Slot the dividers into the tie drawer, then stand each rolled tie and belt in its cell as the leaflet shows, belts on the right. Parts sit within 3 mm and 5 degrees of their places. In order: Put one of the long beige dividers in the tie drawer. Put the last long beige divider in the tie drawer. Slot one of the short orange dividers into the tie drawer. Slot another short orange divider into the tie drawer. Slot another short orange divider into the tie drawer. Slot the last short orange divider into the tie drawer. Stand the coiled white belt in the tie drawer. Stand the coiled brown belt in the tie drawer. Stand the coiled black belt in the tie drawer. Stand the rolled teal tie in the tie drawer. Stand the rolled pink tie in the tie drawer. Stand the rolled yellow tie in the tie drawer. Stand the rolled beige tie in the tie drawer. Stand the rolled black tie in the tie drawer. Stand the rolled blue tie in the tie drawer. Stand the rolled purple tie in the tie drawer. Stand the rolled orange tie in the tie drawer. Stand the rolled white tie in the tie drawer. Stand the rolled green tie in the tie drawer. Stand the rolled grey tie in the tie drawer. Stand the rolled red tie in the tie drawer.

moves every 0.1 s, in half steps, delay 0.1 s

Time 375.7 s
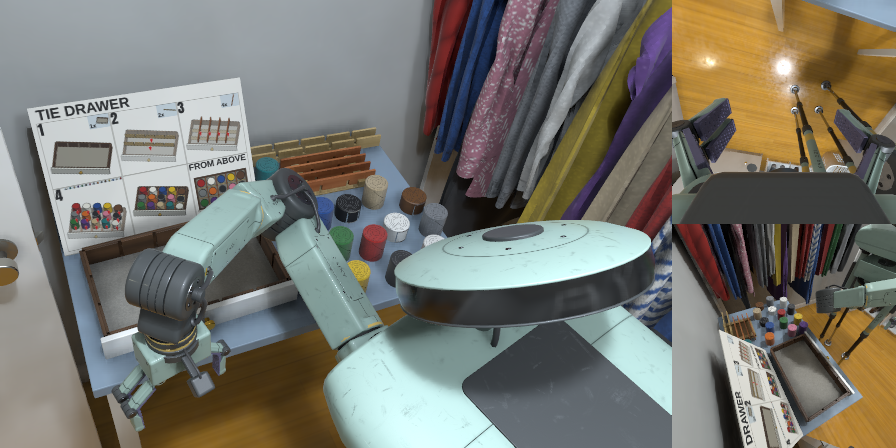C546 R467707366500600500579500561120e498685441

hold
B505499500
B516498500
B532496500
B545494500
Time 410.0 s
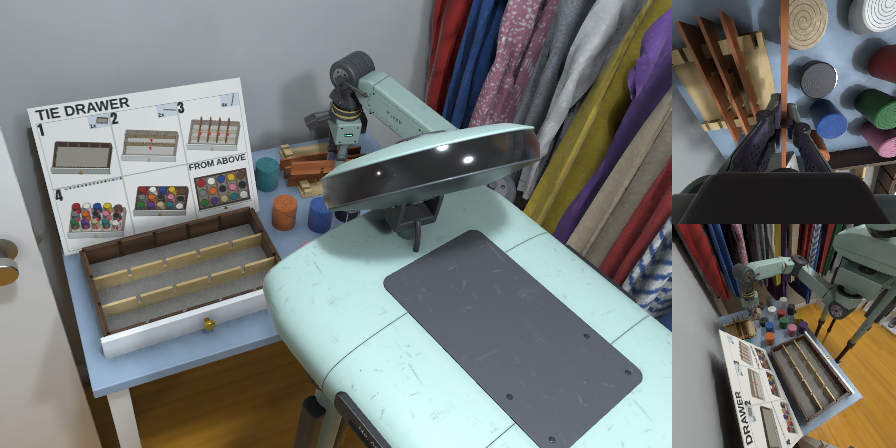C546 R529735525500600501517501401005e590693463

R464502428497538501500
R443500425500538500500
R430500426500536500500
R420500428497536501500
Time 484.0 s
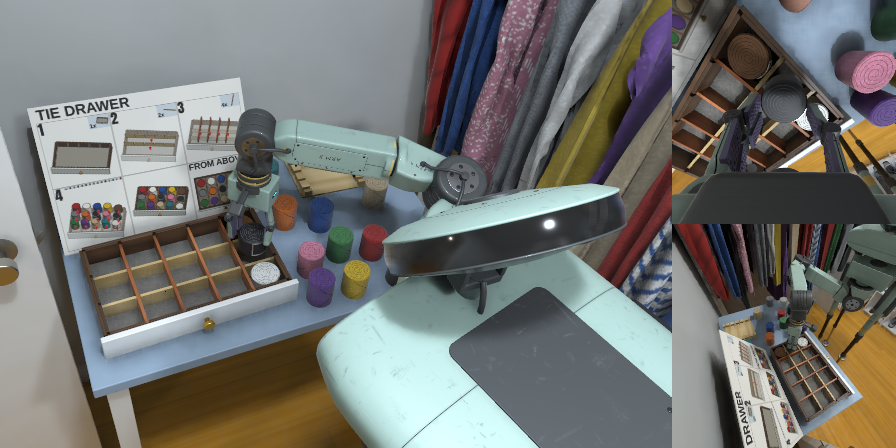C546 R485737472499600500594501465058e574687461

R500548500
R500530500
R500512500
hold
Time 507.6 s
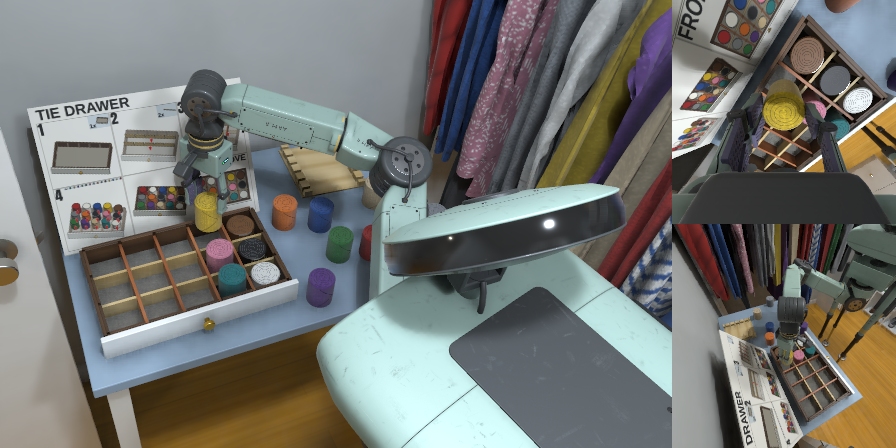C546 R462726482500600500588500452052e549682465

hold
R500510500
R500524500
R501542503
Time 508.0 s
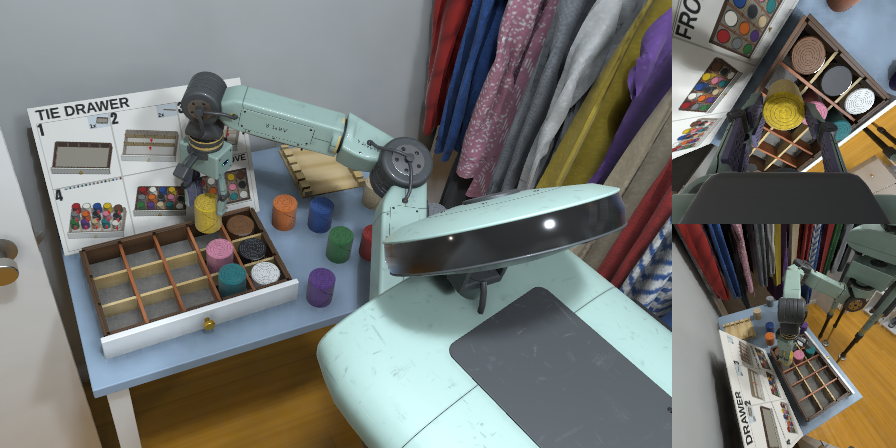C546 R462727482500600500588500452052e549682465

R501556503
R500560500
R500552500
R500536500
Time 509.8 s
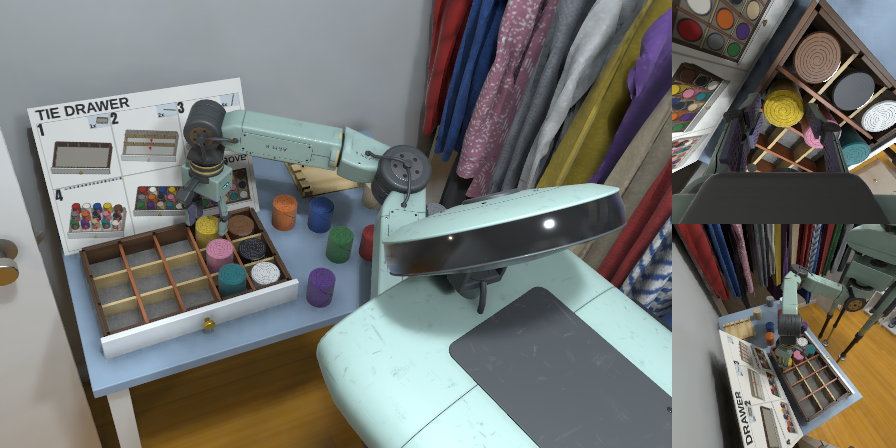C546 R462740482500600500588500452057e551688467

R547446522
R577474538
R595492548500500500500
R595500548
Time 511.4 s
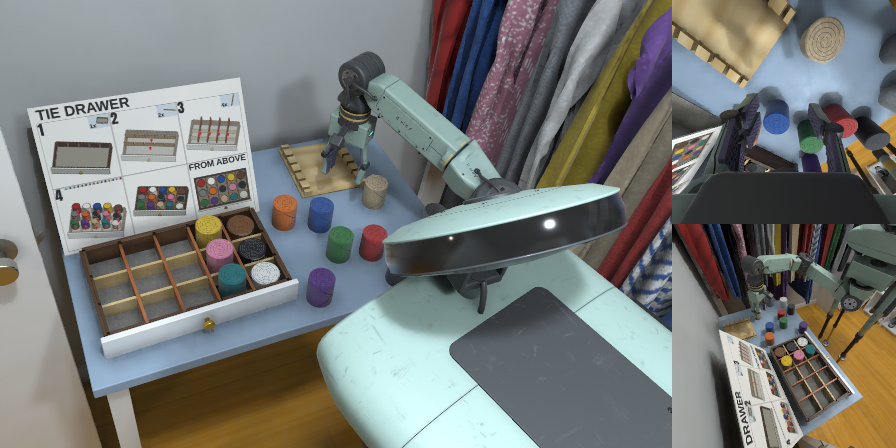C546 R534729518499600500588500453062e593691453

R579506539
R560512528
R536526518
R518538510
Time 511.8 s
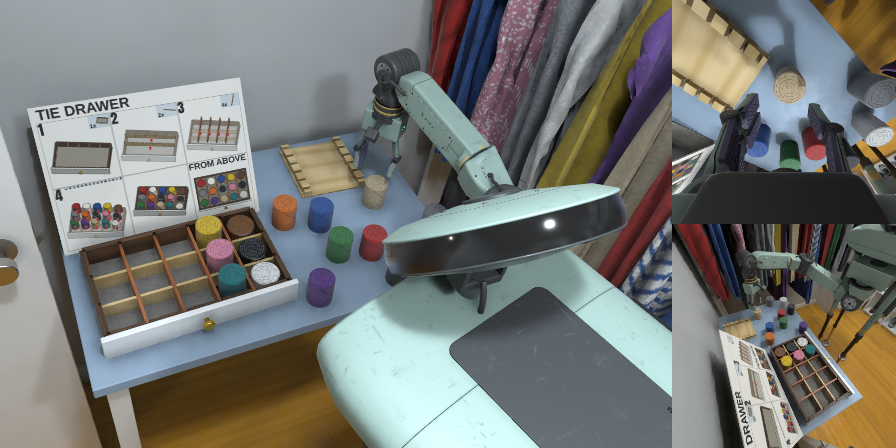C546 R551730526499600499588500452062e596693451

R505540504
R502532501
R500518500
hold
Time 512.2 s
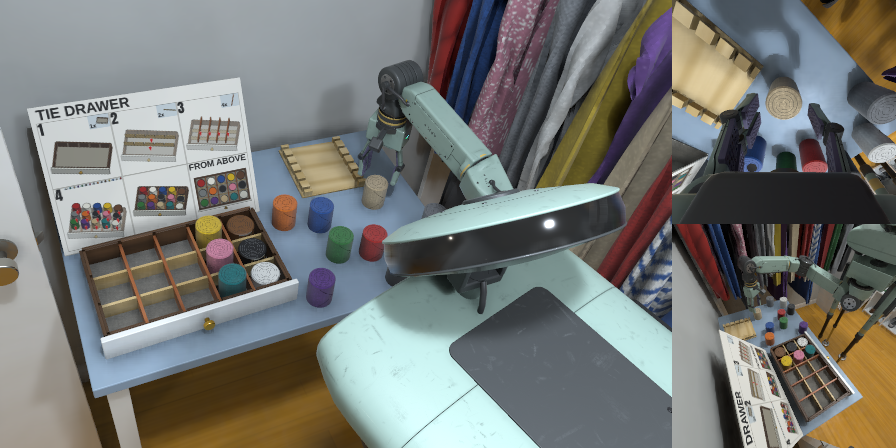C546 R553738527500600500588500452062e598697451

R498500499
hold
hold
hold
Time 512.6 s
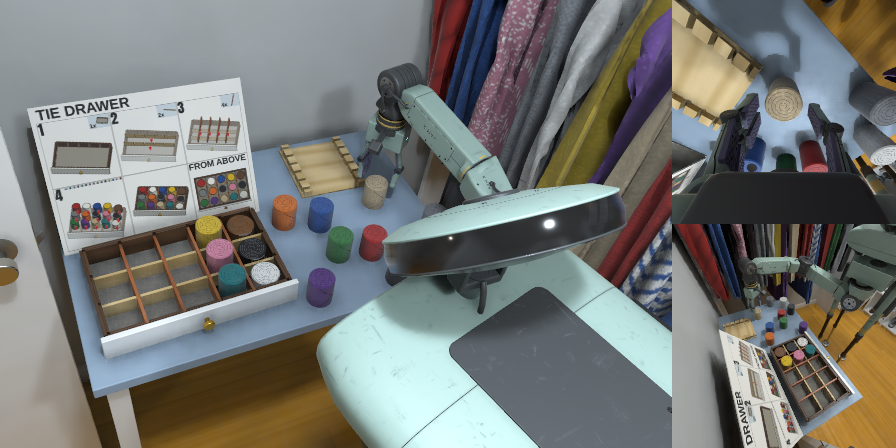C546 R553739527500600500588500452062e598697451

R500510500
R498522499
R498528499
R499524497
R501516498
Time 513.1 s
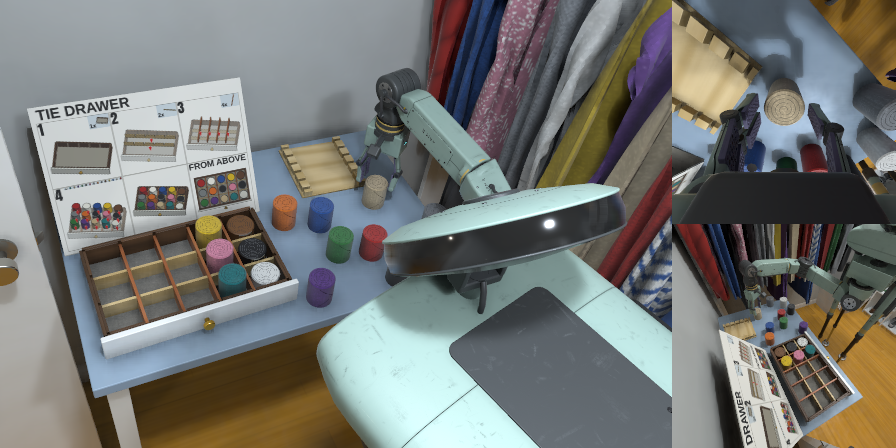C546 R553743527500600500588500452062e599699451

hold
R500500500
R500500500500500500482
R500500500
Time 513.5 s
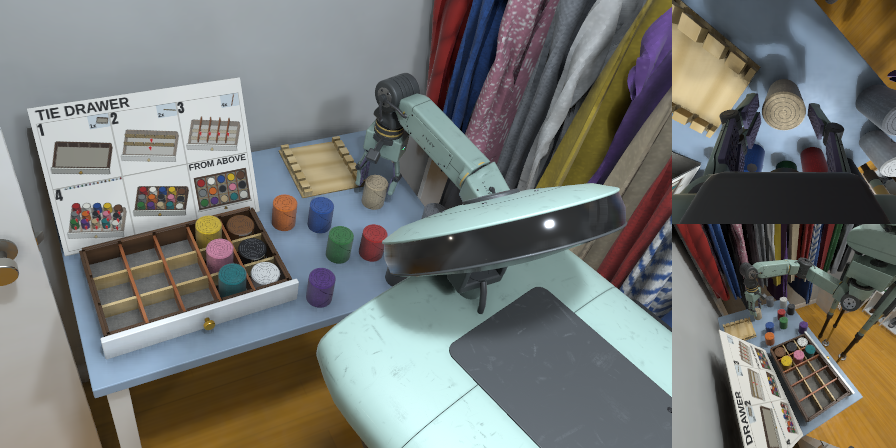C546 R553745527500600500588500452062e600700451

hold
hold
hold
hold
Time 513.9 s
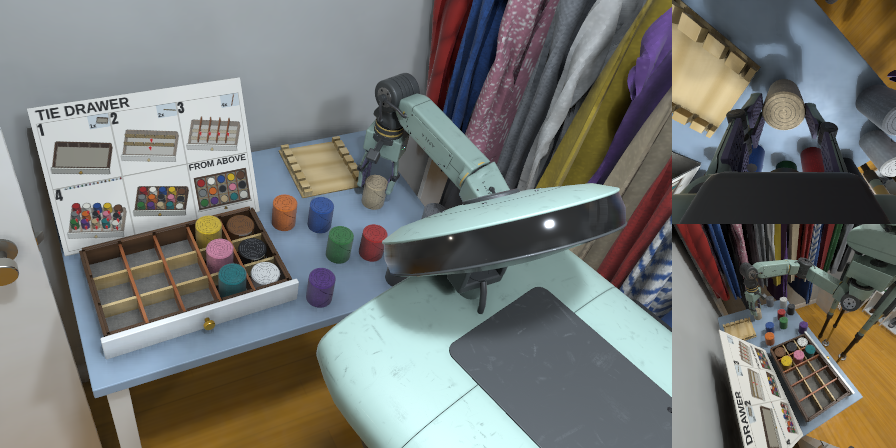C546 R553745527500600500588500452052e600700451

hold
hold
R500486500
R500468500
R500440500
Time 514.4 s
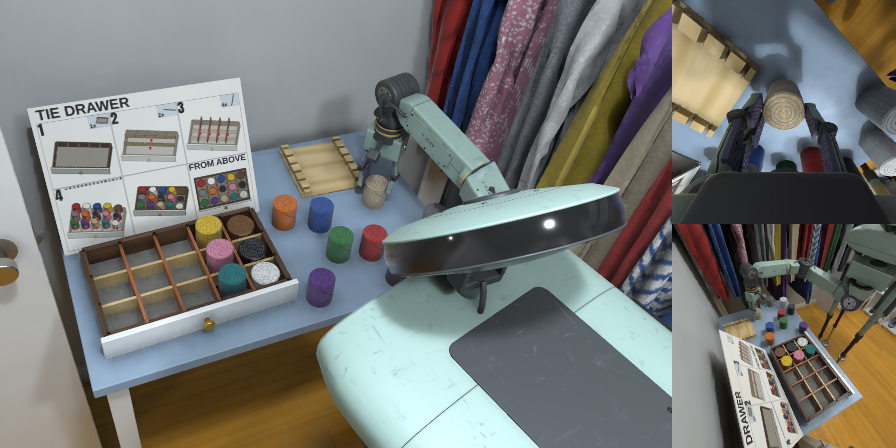C546 R553744527500600500588500452052e599699451

R497418497
R479412482
R459426463
R439454445
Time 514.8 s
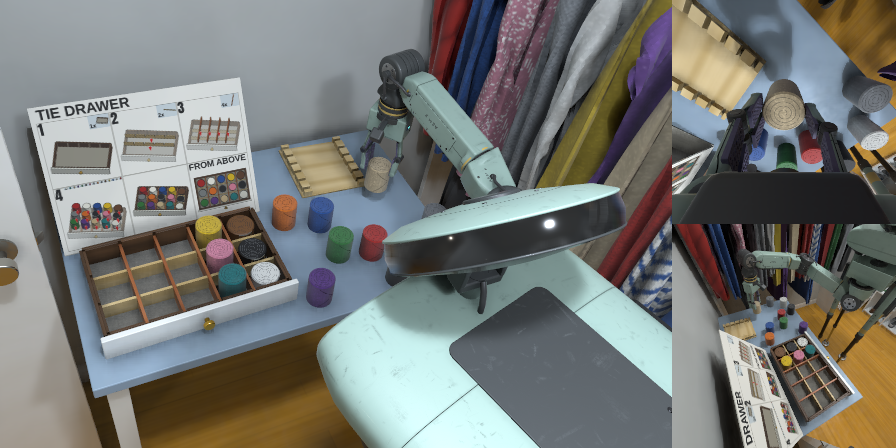C546 R552728525500600500588500452052e597692451

R426482433e500476489
R422496429e501484492
R417500425e497488497
R419502426
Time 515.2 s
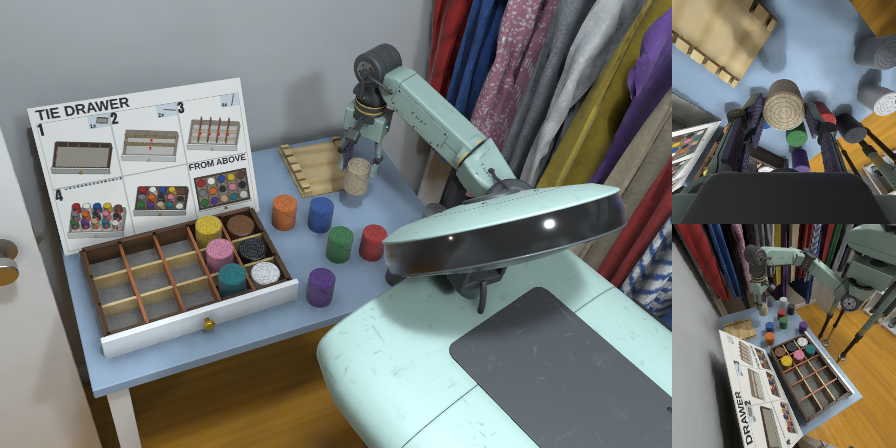C546 R537722512501600501588500452052e596686449

R419502426
R419500426
R420500428
R418500428
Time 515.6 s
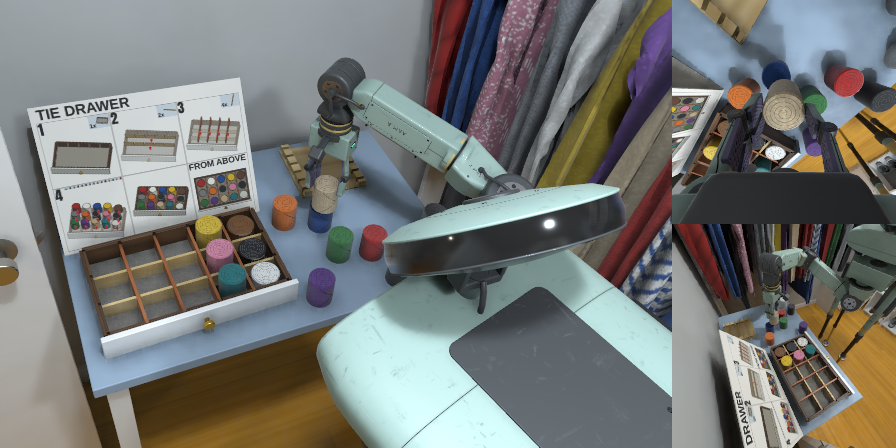C546 R519722496500600501588500452052e594683449

R417500425
R419500426
R420500428
R420500428e446492525
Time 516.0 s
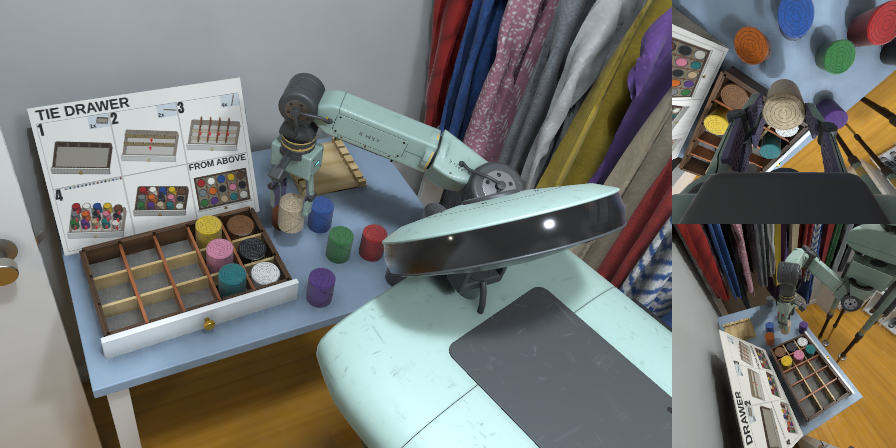C546 R502722480500600500588500452052e586680453

R420500428e441504531
R421500426e433498528
R420500428e430488520
R419500426e420506529
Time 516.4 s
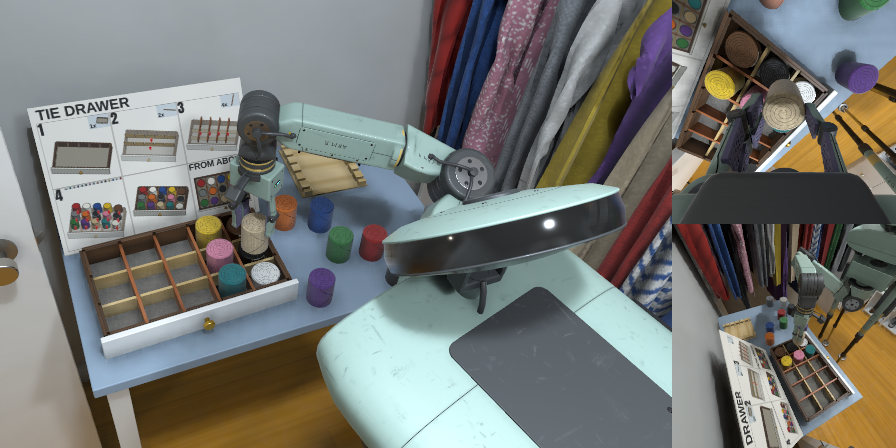C546 R485722464500600500588500452052e573678458

R422502429e417508525
R429506437e425496513
R438510443e429506513
R458514460e447526516
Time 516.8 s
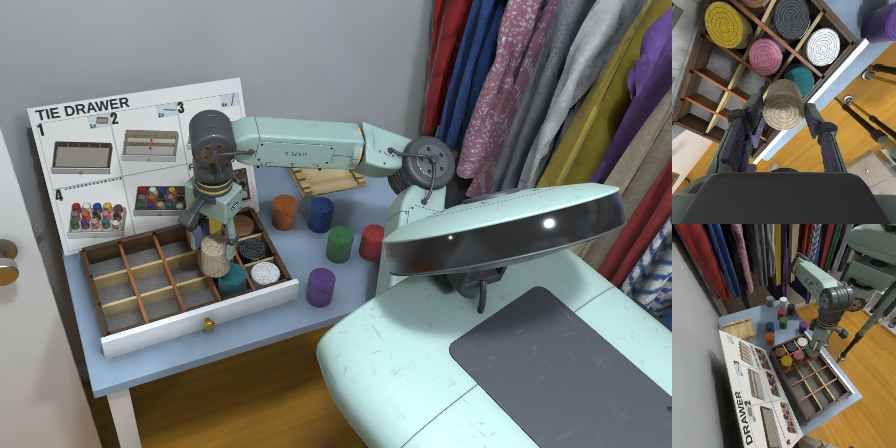C546 R468723449501600500588499452052e555678463

R476518479e469528515
R491512492
hold
hold
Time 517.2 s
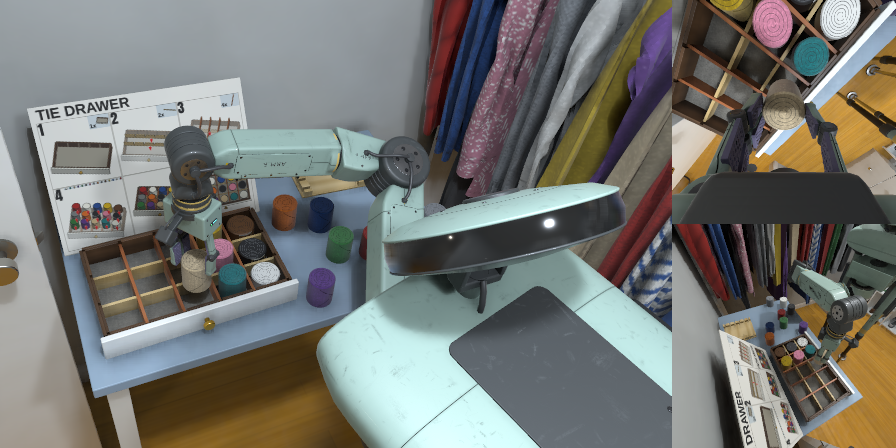C546 R461726443500600500588500452052e547682465

hold
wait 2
R502512501
R502524501
R500542500
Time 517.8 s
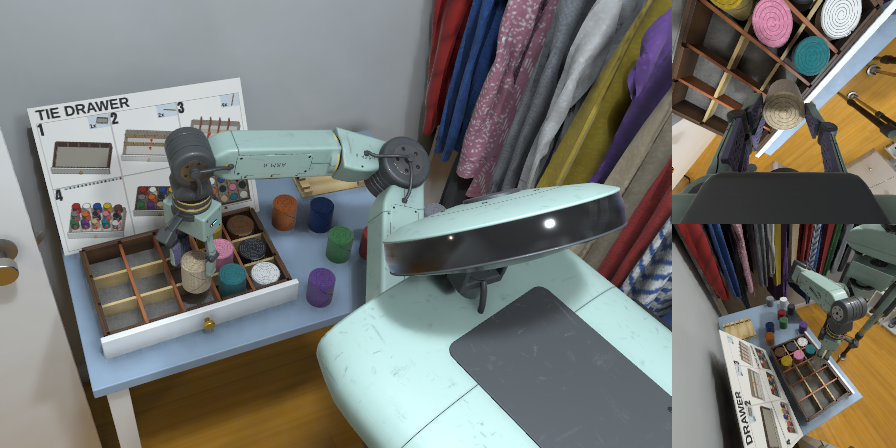C546 R462727443500600500588500452052e548682465

R500556500
R500560500
R499552502
R500536500
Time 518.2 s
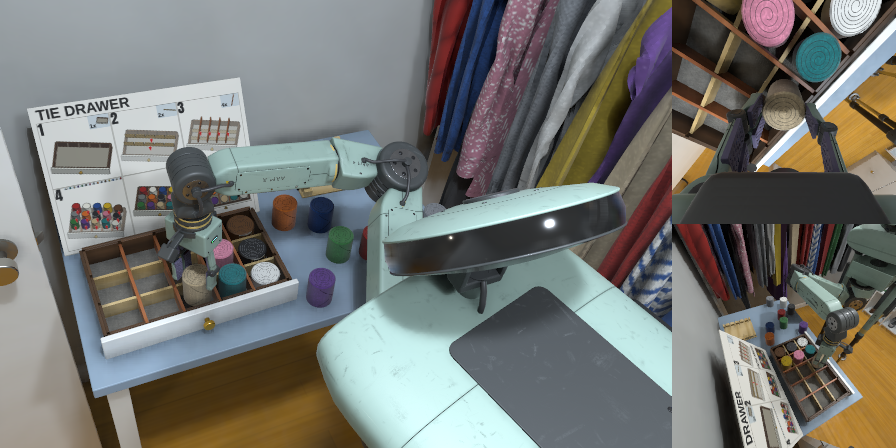C546 R462739443500600500588500452052e548688468

R500522500
R500508500
hold
R500500500
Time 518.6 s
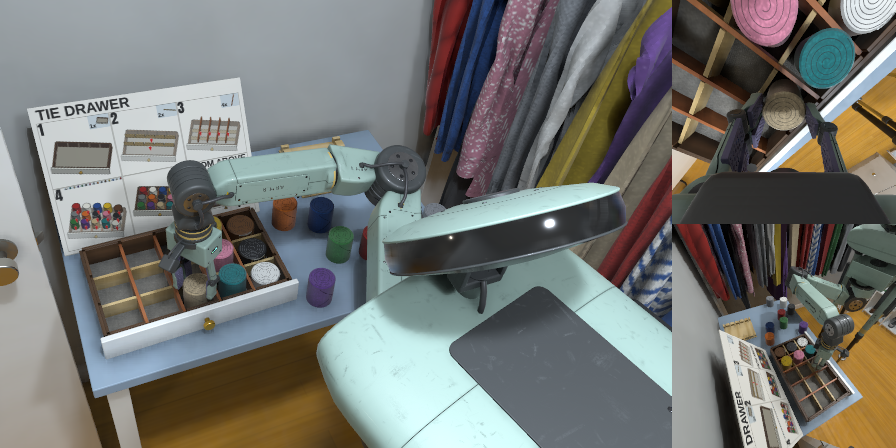C546 R461743443500600500588500452052e548689468

hold
R500500500500500500514
R500500500500500500505
hold
hold
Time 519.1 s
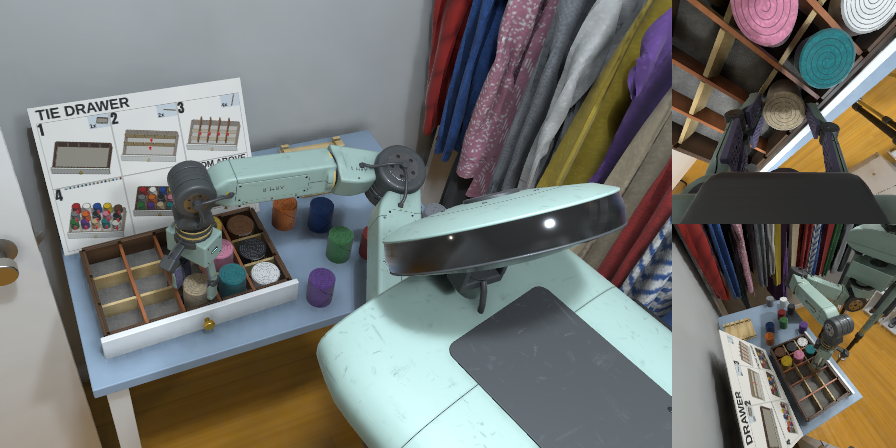C546 R461743443500600500588500452058e548689468

hold
hold
R500486500
R502468501
R508442501
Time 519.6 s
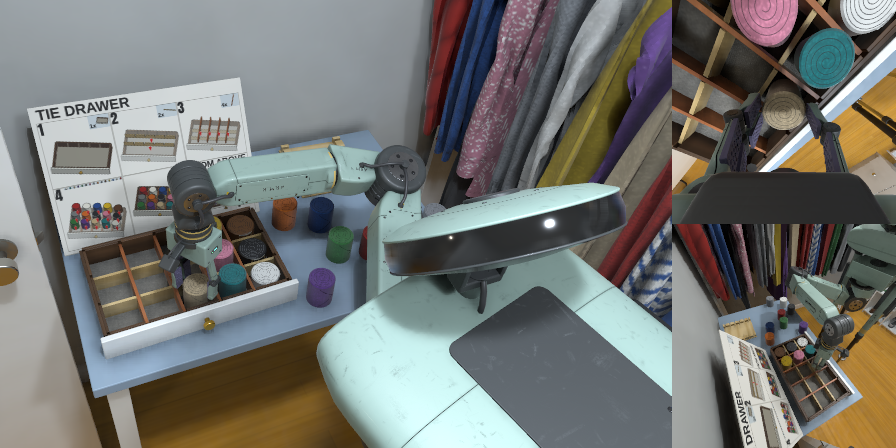C546 R461742443500600500588500452057e548689468

R520430504500500500505
R553448514
R588476523
R606494526
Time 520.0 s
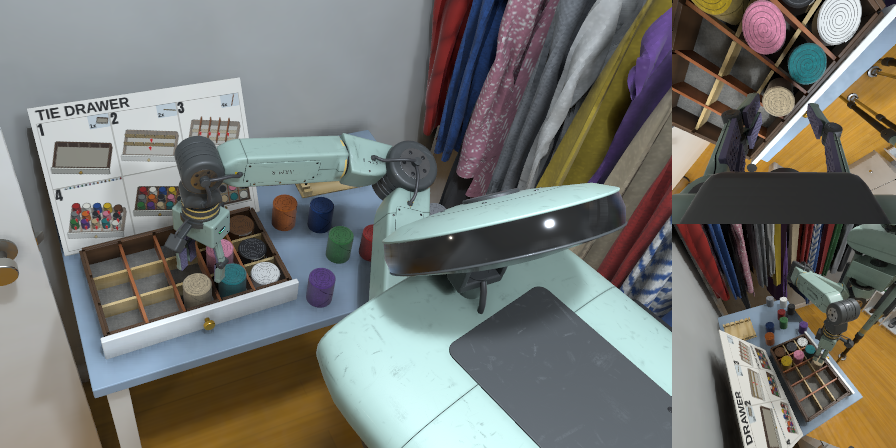C546 R467730444500600500588501452062e554684466

R610498528
R606502526e605522469
R610502528e612500448
R608500527e606500441
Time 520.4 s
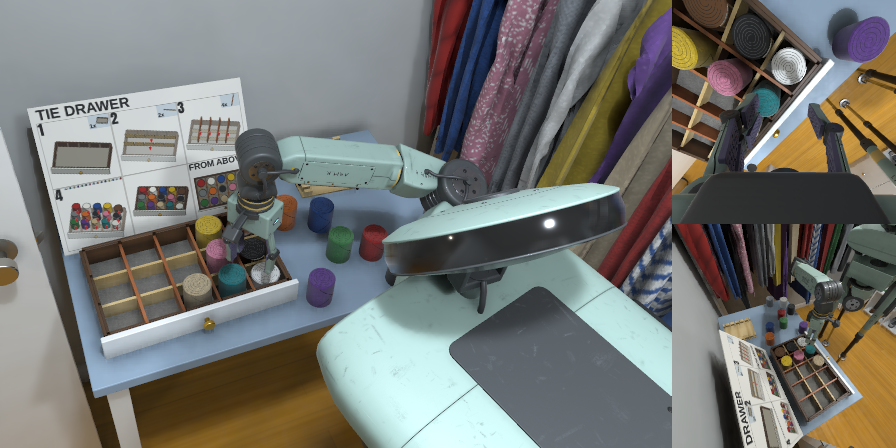C546 R490729450499600500588501452062e578689461

R608500527e601500433
R608502527e598502425
R606500526e589494416
R608500527e581498413
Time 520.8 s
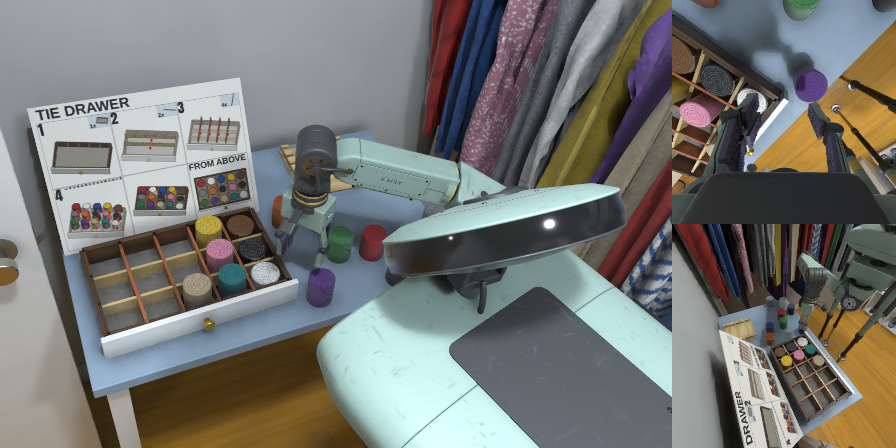C546 R513729456499600500588501452062e601690447

R608500527e572496409
R606502526e560498411
R606502526e552494409
R604500527e541492415
